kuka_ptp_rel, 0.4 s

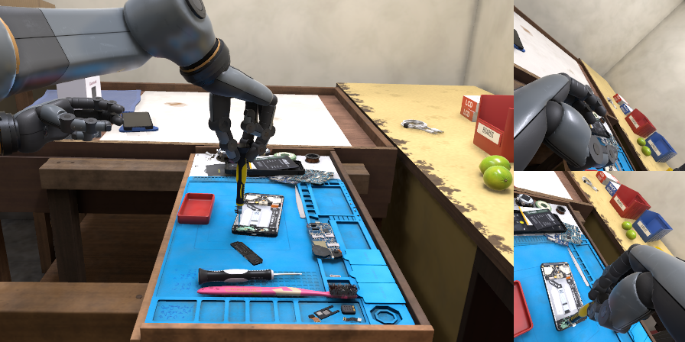R joints 68 57 -66 96 56 -58 50, 700 -142 134, 5 2 -100, 98 19 5, 4, tips 17 35 123, 24 55 125, 6 56 124, -14 43 56. L joints 122 13 -128 115 -143 100 60, 540 25 150, 89 -45 -6, -46 -89 -5, 42, tips 17 -17 124, 26 -76 124, 6 -75 124, -13 -41 66. Torso joints 499. Camera 451 -746 353, 39 85 -36, 91 -40 3

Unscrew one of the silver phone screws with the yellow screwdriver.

R: PTP_REL {A1 3.88, A2 -14.19, A3 -2.06, A4 -8.87, A5 -11.05, A6 -32.85, A7 43.53}
R: GRIP(0.0)
L: PTP_REL {A1 -0.49, A2 -0.41, A3 -0.13, A4 -0.37, A5 -0.14, A6 0.21, A7 0.16}
SET_torso({t1 3.4})
